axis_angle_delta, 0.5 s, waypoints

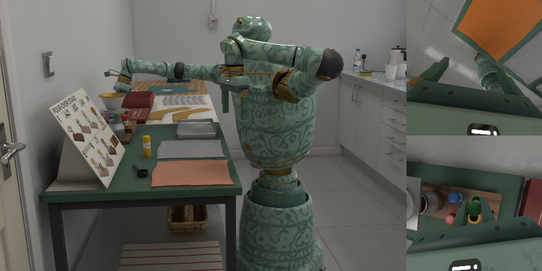R 626 -456 127, 43 -1 -90, -4 -100 -1, 27. L 419 332 214, 0 0 -100, 0 -100 0, 110. Base. Camera 1085 1500 492, -41 -87 -25, -90 43 -2

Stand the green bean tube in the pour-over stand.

right position: 0.8 0.0 -0.8; rotation: -0.55 -0.84 -0.04 0.5; gripper: 1.5
left position: 0.0 0.0 0.0
base: 0.0 0.0 0.0
